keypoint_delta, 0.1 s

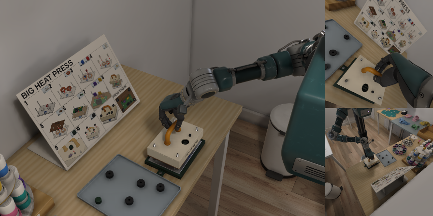R 25 893 918, 5 100 -1, -87 5 49, 15, tips 15 31 125, 23 61 125, 5 61 125, -10 43 56, -22 42 51. Base. Camera 1024, -1 66 75, 100 1 0

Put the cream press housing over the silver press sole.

R500488500505501497496501503t500497500i500504500m500504500r500500502l501499501 B500500500
